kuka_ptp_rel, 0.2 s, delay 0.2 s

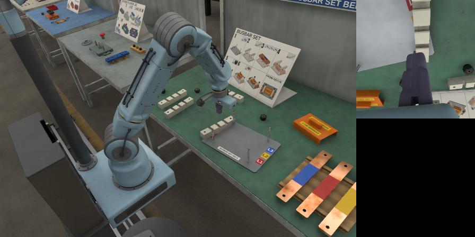R joints 28 31 30 117 -36 44 6, 499 -39 129, 0 0 -100, -2 100 0, 0. Torso joints 564. Camera -119 -666 824, 42 65 -63, 78 -62 -12

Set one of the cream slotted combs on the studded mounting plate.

PTP_REL {A1 -0.77, A2 0.40, A3 -0.50, A4 0.04, A5 0.01, A6 -0.55, A7 1.25}
